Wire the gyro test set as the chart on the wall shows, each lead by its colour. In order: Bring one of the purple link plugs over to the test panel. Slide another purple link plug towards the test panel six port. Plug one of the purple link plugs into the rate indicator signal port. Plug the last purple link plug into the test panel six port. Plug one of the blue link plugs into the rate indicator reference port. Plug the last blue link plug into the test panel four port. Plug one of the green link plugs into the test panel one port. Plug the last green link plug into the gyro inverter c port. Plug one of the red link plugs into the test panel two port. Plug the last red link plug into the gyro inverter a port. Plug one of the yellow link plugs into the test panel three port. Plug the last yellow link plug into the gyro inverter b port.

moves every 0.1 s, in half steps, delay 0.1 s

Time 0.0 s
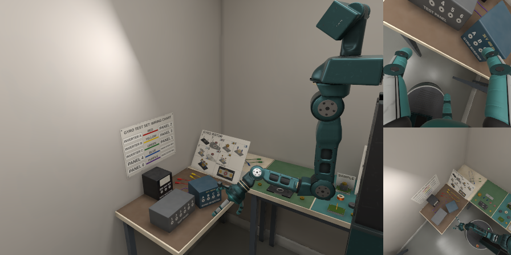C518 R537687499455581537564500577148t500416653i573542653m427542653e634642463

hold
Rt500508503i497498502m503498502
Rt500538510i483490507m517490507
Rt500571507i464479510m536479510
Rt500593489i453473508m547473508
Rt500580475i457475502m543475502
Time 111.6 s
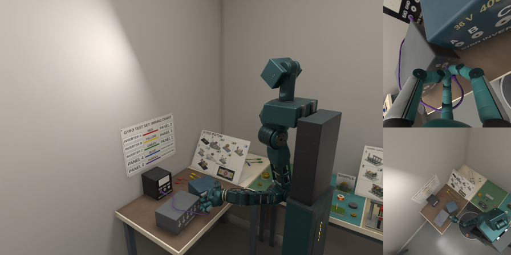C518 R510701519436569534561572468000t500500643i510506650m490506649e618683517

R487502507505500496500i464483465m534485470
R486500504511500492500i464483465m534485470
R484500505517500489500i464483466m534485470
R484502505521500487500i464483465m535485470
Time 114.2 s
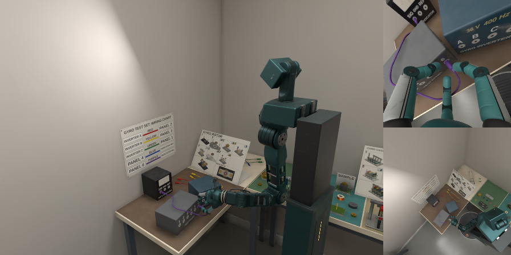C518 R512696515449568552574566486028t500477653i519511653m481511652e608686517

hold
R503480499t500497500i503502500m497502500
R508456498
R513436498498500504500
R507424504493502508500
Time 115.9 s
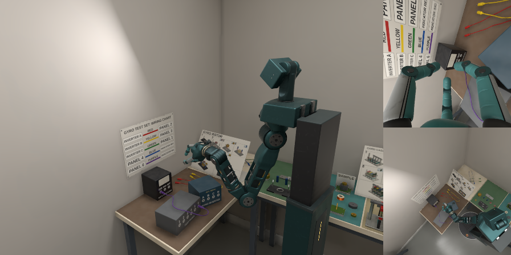C518 R497646562447559561521579442034t500475653i522513653m478513653e566682512

R563502614497528501500
R568500608499528502500
R575498605499528502500
R581496602499528502500
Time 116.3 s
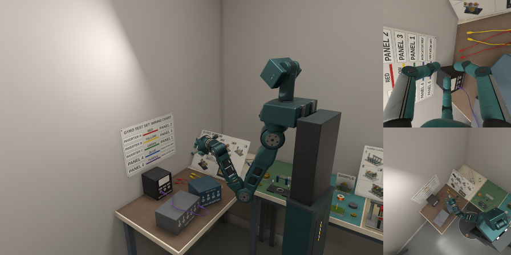C518 R510646583458560568509578438034t500475653i522513653m478513653e568682520

R587492598498528504500
R591490591500528504500
R596486587500526504500
R599484582502526505500
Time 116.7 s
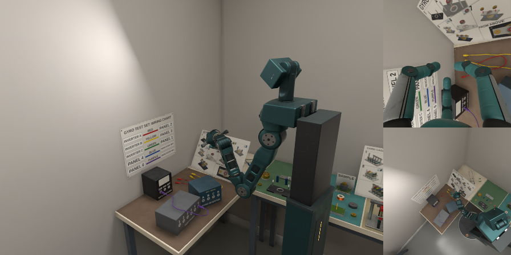C518 R529645603470560574495577436034t500475653i522513653m478513653e571681530

R603480575502526505500
R607478568503524504500
R611476563504522505500
R614474558504520505500
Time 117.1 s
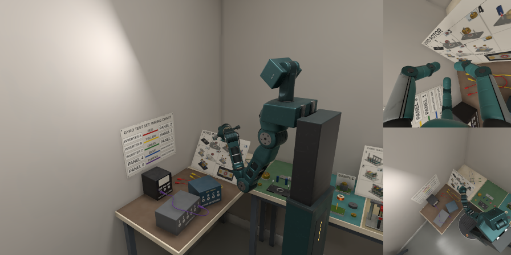C518 R552640619481558579481577439034t500475653i522513653m478513653e576679539

R616472550506520506500
R618470542507518504500
R620466534507516504500
R619468533505514503500
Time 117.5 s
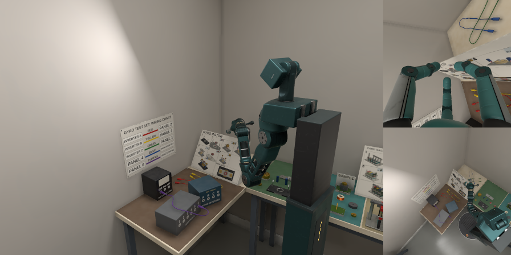C518 R580633630491554584469578446034t500475653i522513653m478513653e586677548

R603490554495512502500
R583522578484508500500
R560560578472504501500
R544594565464500503500
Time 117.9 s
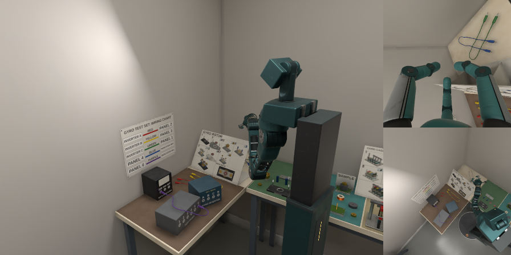C518 R598635642495560580465574442034t500475653i522513653m478513653e595672557

R529614548462496507500
R520622534461496508500
R515628527458496509500
R515628527458496511500
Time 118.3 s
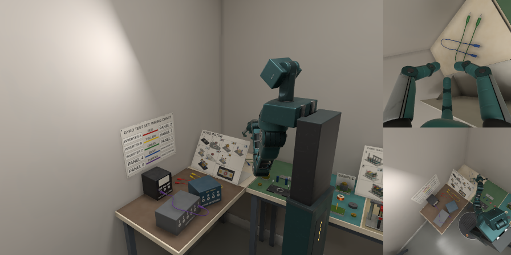C518 R604659651490580560464553423034t500475653i522513653m478513653e599671558

R514626528455496512500
R515620527452498512500
R513606523452498512500
R510590519455500512500
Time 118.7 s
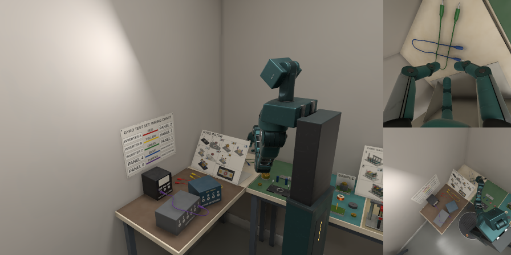C518 R607689657479595525462516409034t500475653i522513653m478513653e603664566

R507568513458500509500
R502550508465500506500
R501542503478500502500
R500538500493500501500
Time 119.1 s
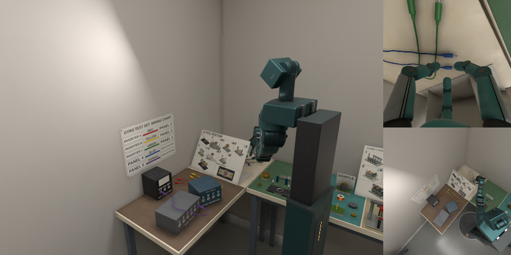C518 R608700658474597501462491408034t500475653i522513653m478513653e606652577

R498524499
hold
R500500500
hold
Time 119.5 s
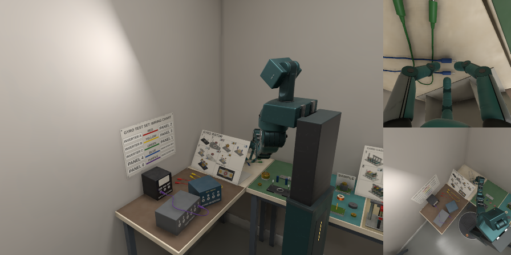C518 R608704658474597500462490408034t500475653i522513653m478513653e606652576

hold
R499510502
R498522504
R498528504500498500500
R498526504
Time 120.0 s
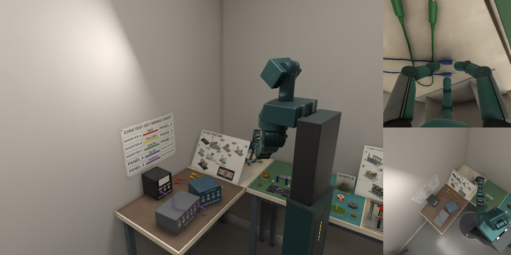C518 R608707658474597500462490408034t500475653i522513653m478513653e606652577

R499522502
R499518502
R500514500
R500510500t500501500i499499500m501499500
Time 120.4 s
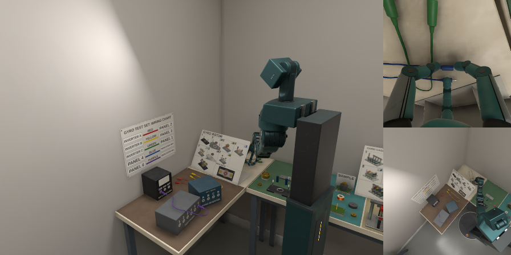C518 R608712659474597500463490408034t500475653i522513653m478513653e606651577

R500508500
R500506500t500502500i498499500m502499500
R500506500t500504499i495497498m505497498
R498508499t500501500i499500500m501500500
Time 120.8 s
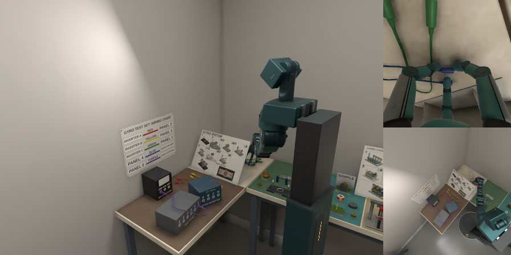C518 R608713659474597500463490408031t500476653i521512652m479512652e606651577

hold
hold
Rt500498501
Rt500504500i497499501m504498500
R498506499i493496501
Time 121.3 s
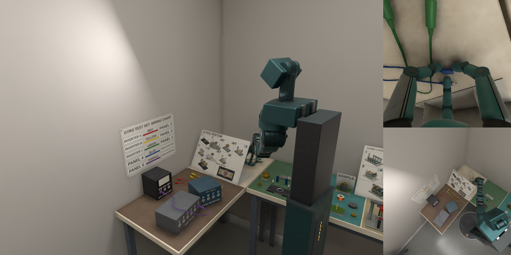C518 R608713659474597501463491408027t500478652i518511651m480511652e606651577

Rt500505500i497498501m504498500
Rt500504500i497498501m504498500
Rt500504500i498499500m504498500
Rt500499500i500500501m501500500
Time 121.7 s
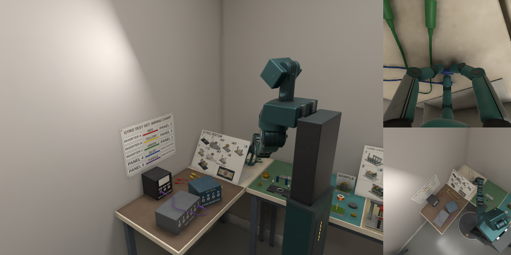C518 R608714659474597501463491408016t500484652i513508652m485509653e606651577

Rt500504498i494496497m507496496
R498506499t500504498
Rt500505498
hold
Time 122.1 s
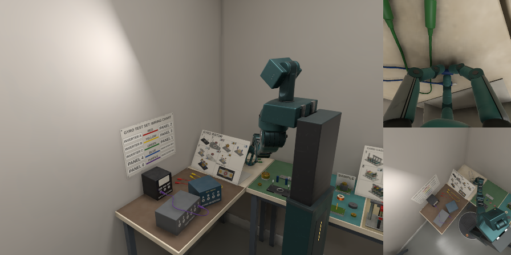C518 R608714659474597500463490408011t500487651i511506651m486508652e606651577

hold
hold
R500500500
R500496500
R500488500
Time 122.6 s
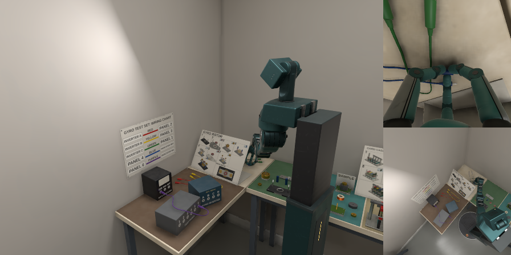C518 R608714659474597500463490408009t500488650i510506651m487508651e606651577

R498480499
R498476499i496498498m505497498
R500482500t500502499i495497497m507496497
R500490500t500503499i494497497
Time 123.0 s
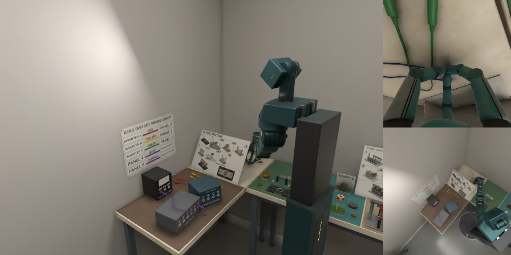C518 R608710659474597500463490408007t500489650i509505650m488507651e605651577

Rt500503499i493496496m508495496
R500500500t500503499i492495496m509495495
Rt500503499i491495495m511494494
Rt500503498i490494494m512493493
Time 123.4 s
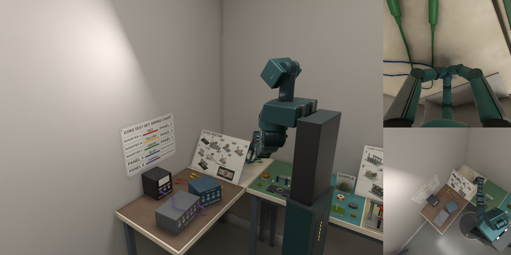C518 R608709659474597500463490408004t500493649i509505651m488507651e606651577

Rt500503498i489494493m513493492
R501500498t500501499i491495494m511494494
R509500496500500496500t500502499i489494493m513493492
R517502494500502491500t500503498i487492491m515491490
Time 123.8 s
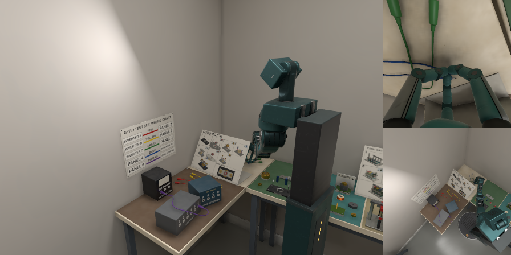C518 R608709658475597500463491408003t500494648i509505650m488507651e606652577

R515500494499502493500t500505497i486492490m516491489
Rt500504498m516491490
R502498501
Rt500502499i487492491
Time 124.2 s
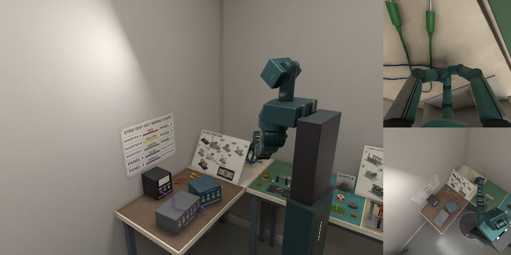C518 R610709658478598500462492408002t500495647i509505650m488507651e606652576

R500500500t500496502i494497497m508496496
Rt500492504i501500500m502499499
hold
Rt500498501i496498498m506497497
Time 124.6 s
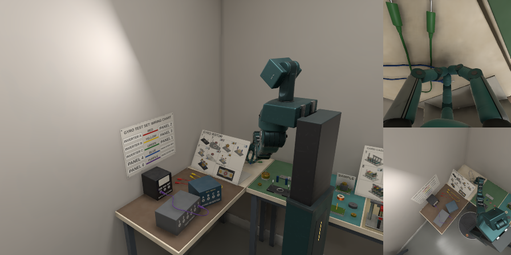C518 R610709658478598500462492408007t500489650i509505651m488507651e606652576

Rt500507496i489494493m512493492
Rt500511494i485491490m516491490
Rt500508495
Rt500504498
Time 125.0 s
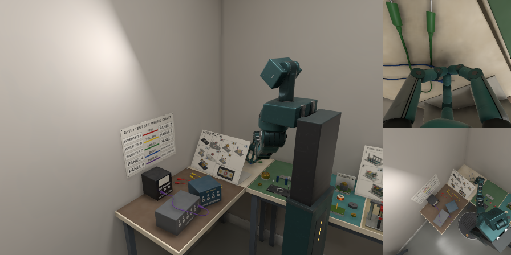C518 R610709658478598500462492408002t500495647i509505650m489507651e606652576

Rt500499501i489494494m512493493
Rt500493504i497498499m504498498
Rt500491504i499500500m501499499
Rt500496502i496498498m505497498
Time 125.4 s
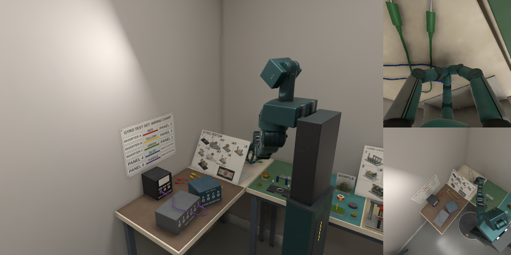C518 R610709658478598500462492408006t500490650i509505651m489507651e606652576

Rt500505497i489494493m511493493
Rt500510495i485491490m516491490
hold
hold
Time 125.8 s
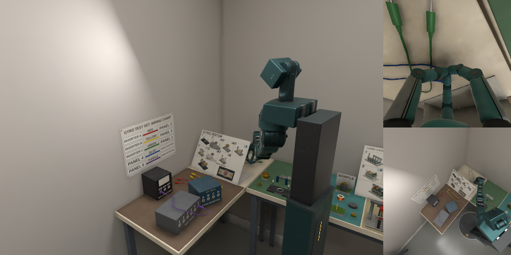C518 R610709658478598500462492408002t500496647i509505651m489507651e606652576

Rt500499500i489494493m512493493
Rt500493503i497498498m504498498
Rt500491504i500500499m501499499
Rt500496502i496498497m505497497
Rt500505498i489494494m512493493
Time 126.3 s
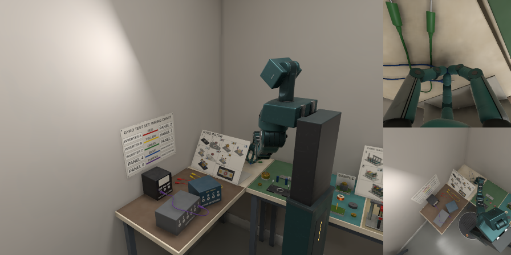C518 R610709658478598500462492408007t500488650i510506650m489507651e606652576

Rt500511495i485491491m516491490
hold
Rt500504497
Rt500499500i489494493m512493493
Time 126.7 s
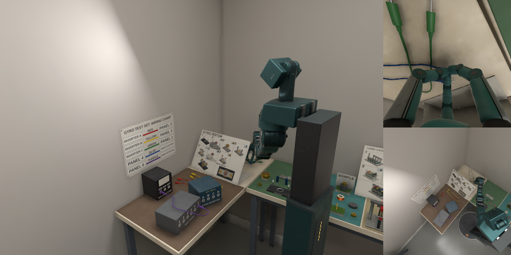C518 R610709658478598500462492408003t500495647i509505651m488507651e606652576

Rt500493503i497498498m504498498
Rt500492504i500500499m501499499
Rt500496502i496498498m505497497
Rt500505498i490494494m512493493
Rt500510495i485491491m516491490
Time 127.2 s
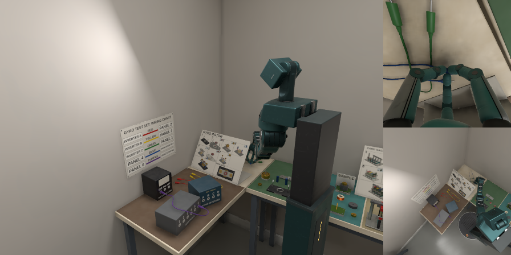C518 R610709658478598500462492408007t500489650i509505650m488507651e606652576

hold
hold
Rt500499501i491495495m511494494
Rt500492504i499499500m503499499
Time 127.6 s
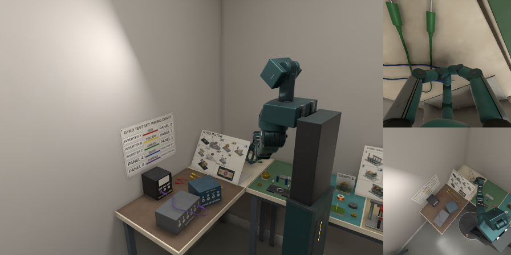C518 R610709658478598500462492408003t500495648i509505651m488507651e606652576

Rt500492504i500500499m501499500
Rt500495502i498499499m503498499
R508502498500500496500t500504497i492495494m510494494
R520508493500502488500t500511494i485491490m516491489
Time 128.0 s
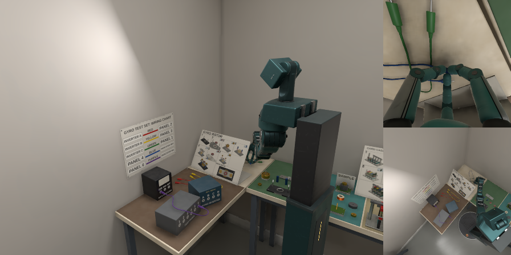C518 R611709658478598500462492408007t500488651i509505651m488507652e606653576

R537512486500502484500
R549512481499504481500t500505497
R557508479500504479500t500499500i490494494m513493492
R557506479500504479500t500493503i498499499m504497497
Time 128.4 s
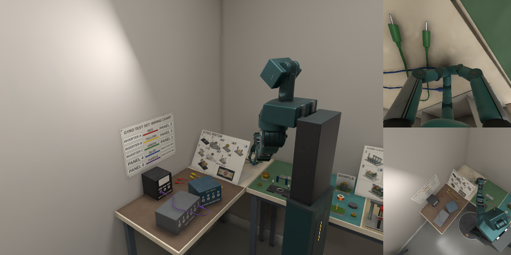C518 R619712655490600500459496409002t500495647i508505650m488507652e606656573

R546506482499502486500t500494503
R531506490498500492500t500499501i494497497m508495495
R515504494500500496500t500503499i492496496m510494494
R505502498t500501500i496498498m507496497
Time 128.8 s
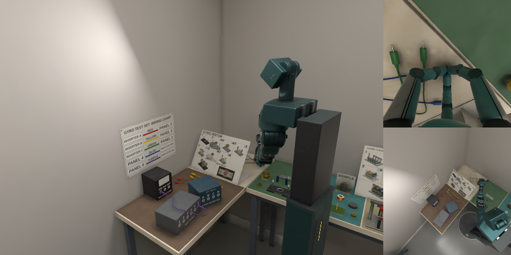C518 R628713652500600500458500409005t500491649i508505650m487507651e608658571

Rt500501500i495497497m509495496
Rt500502499i493496495m511494494
Rt500504498i491495494m513493493
Rt500505497i489494493m514492491
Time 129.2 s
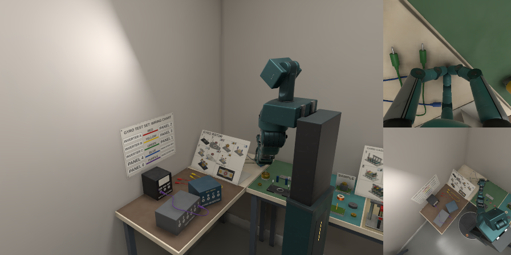C518 R628713652500600501458500409005t500492649i508505650m487507652e608658571

Rt500506496i487493491m517490489
Rt500505497i488493492m516491490
R500500500t500498500i495497496m509495494
R500496500t500490504i504502501m500500499
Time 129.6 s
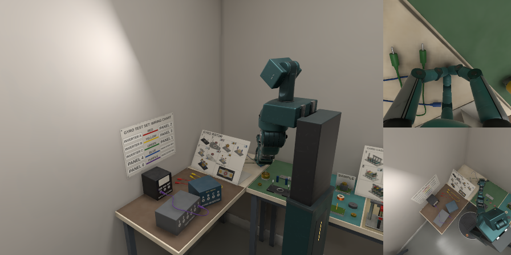C518 R628713651500600500458500409003t500494648i508505650m488507652e608658571

R500486500t500481505i514508503m491505501
R500476500t500483504i516509503m489506501
R500470500i511506502m491505502
R500472500t500497500
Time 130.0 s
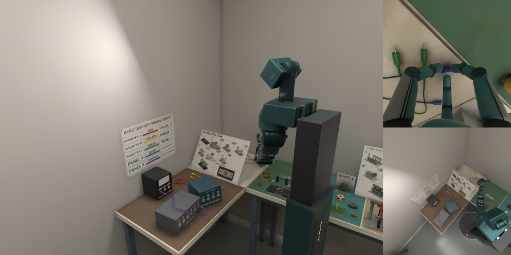C518 R629709651500600500458500409030t500476652i520512652m480512652e608658571

R500484500
hold
hold
hold
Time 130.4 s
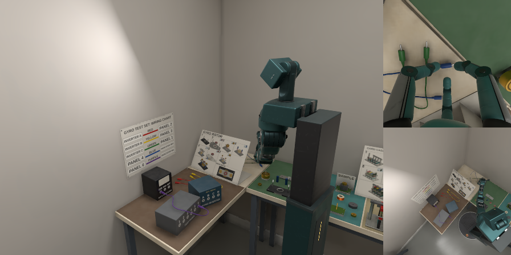C518 R629707651500600500458500409034t500475652i522513653m478513653e608658571

hold
R499516502500492500500
R498530504500486500500
R499530502498490499500
R502520501500496500500
